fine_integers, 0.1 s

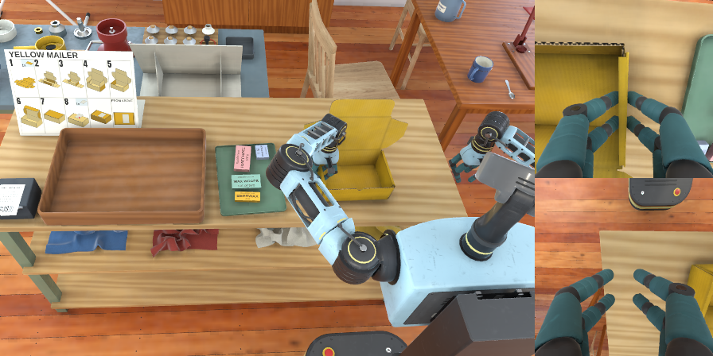R 464 -240 167, 1 -3 -100, 0 100 -3, 24, tips 19 -20 131, 19 20 131, -19 20 131, -19 -20 131. L 550 195 76, 0 0 -100, -4 100 0, 3, tips 19 9 130, 19 -10 131, -19 -10 130, -19 8 130. Base. Camera -372 525 1275, 60 -10 -79, -7 -99 7
46440,-24039,16748,-12,31341,-397,2366,1880,-2004,13101,1857,1981,13095,-1857,1975,13075,-1857,-2022,13064,55031,19488,7602,569,-31379,-64,253,1886,861,13006,1857,-1012,13064,-1857,-1040,13044,-1857,847,13021,0,0,0

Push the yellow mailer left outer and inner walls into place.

46427,-24023,16707,-15,31368,-419,2414,1882,-1958,13085,1857,2054,13106,-1857,1988,13070,-1857,-2033,13058,57117,21090,7643,-44,-31409,-67,0,1884,-1664,11437,1857,2736,10312,-1857,2498,10454,-1857,-2596,10477,-8,-1,-1
